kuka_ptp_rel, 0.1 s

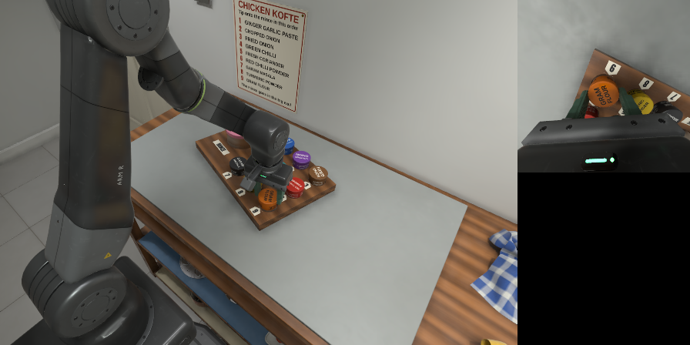R joints 0 35 99 2 40 -13, 506 -63 80, 8 2 -100, -21 98 0, 55. Torso joints 492. Base. Camera 81 -370 701, 55 44 -71, 63 -78 0

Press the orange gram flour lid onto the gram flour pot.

PTP_REL {A1 -0.04, A2 0.17, A3 0.09, A4 0.01, A5 -0.27, A6 0.03}
GRIP(43.5)
